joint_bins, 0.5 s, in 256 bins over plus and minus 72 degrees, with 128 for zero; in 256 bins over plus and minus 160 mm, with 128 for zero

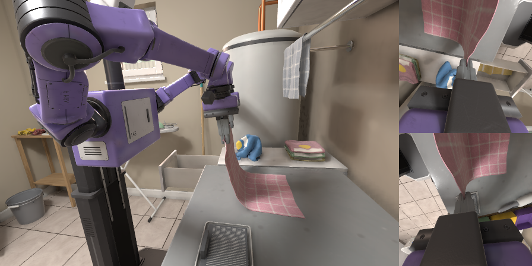R joints 133 35 63 108 -35 -93 2, 466 -111 1065, 11 0 -99, 99 -2 11, 2. L joints 124 32 72 105 -38 -99 6, 471 82 1065, 11 0 -99, -99 2 -11, 2. Torso joints 735. Base. Camera 508 -629 1222, -22 94 -25, 98 21 -6

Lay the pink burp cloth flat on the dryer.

121 129 124 137 134 130 130 0 121 130 124 137 134 131 131 0 127 128 128 128
